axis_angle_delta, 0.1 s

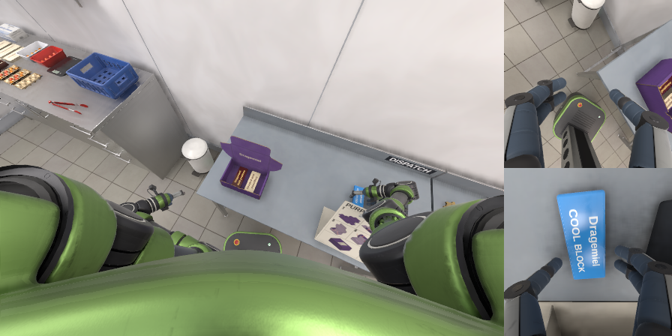R 398 -593 29, 0 0 -100, -29 -96 0, 77, tips 0 -47 145, 12 47 146, -12 47 147. L 307 399 146, 40 -4 -91, 50 -83 26, 63, tips 0 41 146, 12 -39 147, -12 -40 147. Base. Camera 95 2 962, 44 3 -90, 7 -100 0

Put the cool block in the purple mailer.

right position: 0.0 0.0 -1.0; rotation: -0.92 -0.38 0.06 0.1; gripper: 7.2; thumb: 0.0 0.4 0.0; index: 0.0 -0.3 0.0; middle: 0.0 -0.3 0.0
left position: 0.0 0.0 0.0; rotation: -0.81 0.58 0.09 0.1; gripper: 6.4; thumb: 0.0 0.0 0.0; index: 0.0 0.0 0.0; middle: 0.0 0.0 0.0
base: 0.0 0.0 0.0
